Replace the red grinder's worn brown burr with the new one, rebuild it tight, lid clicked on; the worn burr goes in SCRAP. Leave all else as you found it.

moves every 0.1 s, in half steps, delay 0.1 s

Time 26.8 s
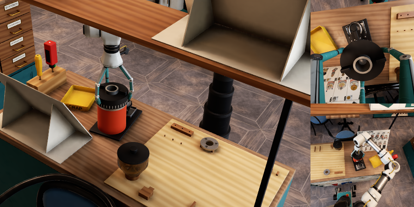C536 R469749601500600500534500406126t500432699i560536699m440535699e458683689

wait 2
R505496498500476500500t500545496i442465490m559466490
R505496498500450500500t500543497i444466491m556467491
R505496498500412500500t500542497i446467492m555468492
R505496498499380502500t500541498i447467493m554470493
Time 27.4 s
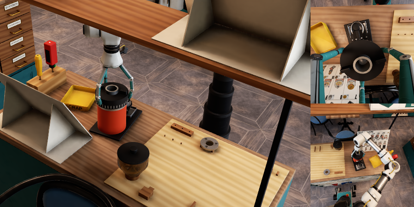C536 R469749601500600500551500414127t500432699i560536699m439535699e458683689

R504496500499360502500t500540498
R504496500499350502500
R504496500500346500500
R506496500500344500500e500496500
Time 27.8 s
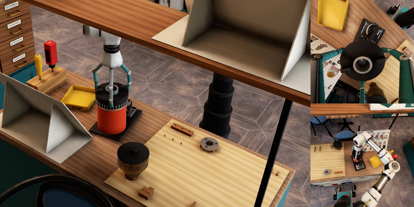C536 R469749601500600500596500473127t500432699i560536699m439536699e458684689

R506496500500344500500
R506496500499346502500
R506496500499346502500
R506496502499346502500
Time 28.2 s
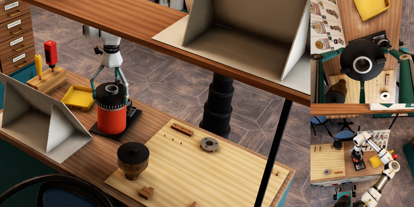C536 R469749601500600500585500552127t500431699i560536699m439535699e458683688

R506496502500344500500
R506496502500344500500e499498508
R506496502500344500500
R506496502500346500500
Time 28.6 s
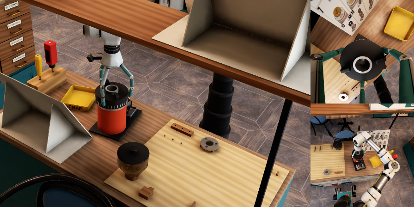C536 R470749601500600500520500598127t500431699i561536699m440536699e458683688

R503496503500346500500
R503496503500346500500
R503496503500346500500e499496508
R503496503500346500500
